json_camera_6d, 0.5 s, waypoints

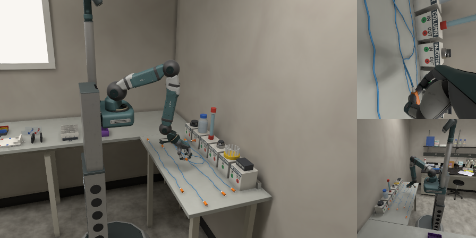R 53 251 1690, 24 95 -22, 79 -6 61, 0, tips 24 35 107, 19 56 107, 6 45 62. Camera 897, 4 -94 -34
{"arm": {"position": [0.053, 0.251, 1.690], "rotation": [-0.565, 0.320, 0.760, 0.789, -0.057, 0.611], "gripper": 0.000, "thumb": [0.024, 0.035, 0.107], "index": [0.019, 0.056, 0.107], "middle": [0.006, 0.045, 0.062]}}

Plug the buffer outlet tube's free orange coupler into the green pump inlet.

{"arm": {"position": [0.016, 0.211, 1.800], "rotation": [-0.755, 0.364, 0.546, 0.556, -0.087, 0.827], "gripper": 0.000, "thumb": [0.024, 0.060, 0.089], "index": [0.025, 0.034, 0.090], "middle": [0.006, 0.045, 0.063]}}
